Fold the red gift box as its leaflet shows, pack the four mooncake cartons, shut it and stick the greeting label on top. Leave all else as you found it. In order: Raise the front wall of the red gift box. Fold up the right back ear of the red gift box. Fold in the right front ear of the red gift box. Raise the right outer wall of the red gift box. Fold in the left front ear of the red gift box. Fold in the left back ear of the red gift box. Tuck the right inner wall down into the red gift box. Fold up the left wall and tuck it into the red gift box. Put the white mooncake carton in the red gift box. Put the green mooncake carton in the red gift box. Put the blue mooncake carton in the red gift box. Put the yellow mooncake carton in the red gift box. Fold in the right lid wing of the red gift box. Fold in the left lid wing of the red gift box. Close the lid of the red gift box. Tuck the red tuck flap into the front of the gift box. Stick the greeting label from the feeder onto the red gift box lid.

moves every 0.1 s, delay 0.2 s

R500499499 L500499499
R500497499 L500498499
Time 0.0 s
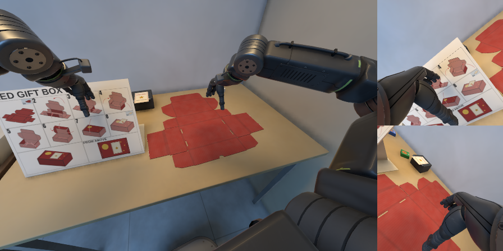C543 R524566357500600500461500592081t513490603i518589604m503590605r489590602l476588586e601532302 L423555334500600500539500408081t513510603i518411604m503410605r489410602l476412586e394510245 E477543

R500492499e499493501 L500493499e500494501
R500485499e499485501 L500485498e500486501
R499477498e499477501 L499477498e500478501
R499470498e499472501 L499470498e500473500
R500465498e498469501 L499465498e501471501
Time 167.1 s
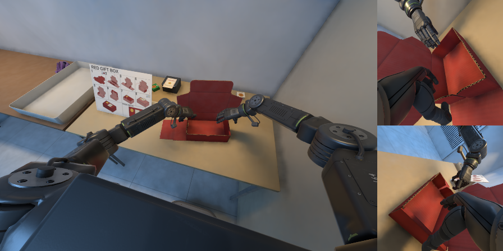C555 R551644359501597524400500506081t513489603i518589604m503589606r490590602l476588586e588571284 L497649367497597526405505470028t513489590i513433592m505464562r491466555l482467550e421601300 E516554

hold
hold
hold
hold
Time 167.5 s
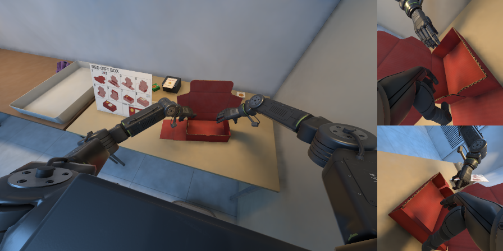C555 R552644359502597524400500507081t513489603i518589604m503589606r490590602l476588586e589571284 L497649368497597526405505470028t513489590i513433592m505464562r491466555l482467550e422601300 E516554

hold
R500498498e499502501 L500498499e501502502
Re502504501 Le500506503
Re504506500 Le498510504
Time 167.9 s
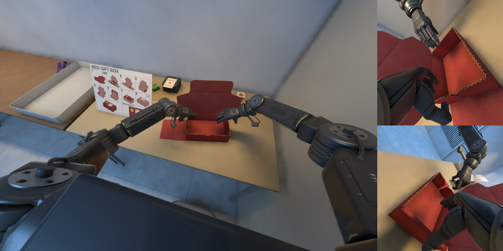C555 R552644359502597524400500507081t513489603i518589604m503589606r490590602l476588586e589571284 L497649368497597526405505470028t513489590i513433592m505464562r491466555l482467550e421601301 E516554

Re505508500 Le498514504
R500499499e506509500 L500499499e497516505
Re505509500 Le498516505
Re504510500 Le498515505
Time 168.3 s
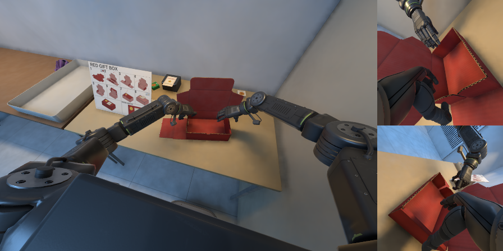C555 R552640359502597524400500507081t513489603i518589604m503589606r490590602l476588586e590568283 L497644368497597526405505470028t513489590i513433592m505464562r491466555l482467550e421599301 E516554

R500499499e503508500 L500499499e499512504
R500500498e502507500 L500500499e500509503
hold
hold
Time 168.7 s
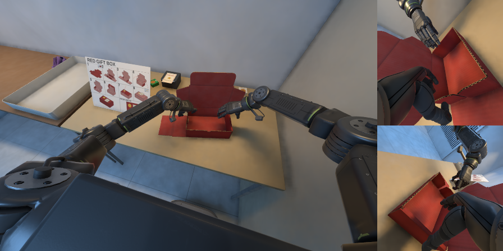C555 R551633359502597524400500507081t513489603i518589604m503589606r490590602l476588586e593564283 L497638368497597526405505470028t513489590i513433592m505464562r491466555l482467550e419597302 E516554

hold
hold
R493501500498507501500 L491503495500493498500
R487502501496514501500 L481507491499485496500
R481502501494520502500 L473510488499479494500
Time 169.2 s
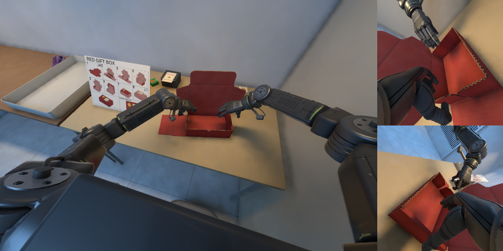C555 R551632359502597524400500507081t513489603i518589604m503589606r490590602l476588586e593563283 L497637368497597526405505470028t513489590i513433592m505464562r491466555l482467550e419597303 E516554

R479502501494522502500 L470511487499477493500
R479502502494523502500 L470511486499477492500
R479503502493523502500e487486509 L471511486499476492500
R480503502493523502500 L471511487499476493500
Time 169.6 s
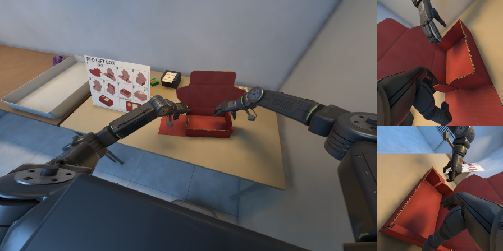C555 R546633360504599517404499528081t513489603i518589604m503589606r490590602l476588586e592562284 L489640364498597524414511450028t513489590i513433592m505464562r491466555l482467550e413600296 E516554

R480502502493523502500 L470512487499476493500
R480502502494523502500 L470512487498476493500
R479502501494522502500 L470512486498476493500
R480504501493523501500e475486512 L470511486499476493500
